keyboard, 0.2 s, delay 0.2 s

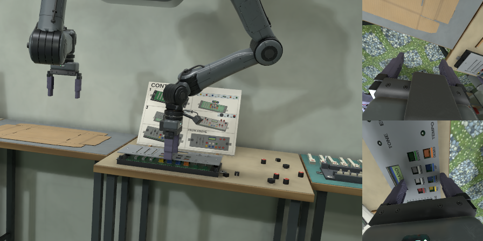R -8 347 1388, 0 100 0, -19 0 -98, 86. L -432 186 1533, 0 100 0, 100 0 -7, 94. Base. Camera 401, 1 16 99, 100 -8 0

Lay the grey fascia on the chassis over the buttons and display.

R> f2 x10
